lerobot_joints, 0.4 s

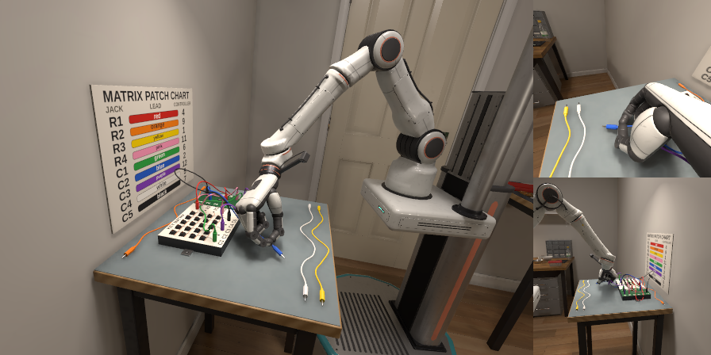R joints -14 36 107 -92 -49 111, 558 320 27, -35 36 -86, 73 69 -1, 0, tips 23 58 153, 26 74 157, 10 64 89, -14 61 79, -31 59 72. Torso joints 516. Base. Camera 587 861 413, 0 -94 -34, -100 -3 9
{"j1.pos": -13.6, "j2.pos": 35.7, "j3.pos": 107.1, "j4.pos": -91.7, "j5.pos": -48.5, "j6.pos": 111.5, "grip.pos": 0, "thumb_x.pos": 23.3, "thumb_y.pos": 58.2, "thumb_z.pos": 153.3, "index_x.pos": 26.5, "index_y.pos": 73.8, "index_z.pos": 157.2, "middle_x.pos": 9.6, "middle_y.pos": 63.8, "middle_z.pos": 88.9, "ring_x.pos": -14.1, "ring_y.pos": 60.7, "ring_z.pos": 79.5, "little_x.pos": -31.1, "little_y.pos": 59.2, "little_z.pos": 72.1, "t1.pos": 516.2, "forward.pos": 0.0, "left.pos": 0.0, "turn_left.pos": 0.0}

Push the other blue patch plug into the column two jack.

{"j1.pos": -13.7, "j2.pos": 34.9, "j3.pos": 107.2, "j4.pos": -92.4, "j5.pos": -48.7, "j6.pos": 112.6, "grip.pos": 32, "thumb_x.pos": 21.8, "thumb_y.pos": 20.4, "thumb_z.pos": 176.5, "index_x.pos": 21.4, "index_y.pos": 111.1, "index_z.pos": 177.1, "middle_x.pos": 8.5, "middle_y.pos": 61.7, "middle_z.pos": 104.4, "ring_x.pos": -13.9, "ring_y.pos": 57.8, "ring_z.pos": 89.0, "little_x.pos": -29.7, "little_y.pos": 54.5, "little_z.pos": 80.7, "t1.pos": 516.2, "forward.pos": 0.0, "left.pos": 0.0, "turn_left.pos": 0.0}
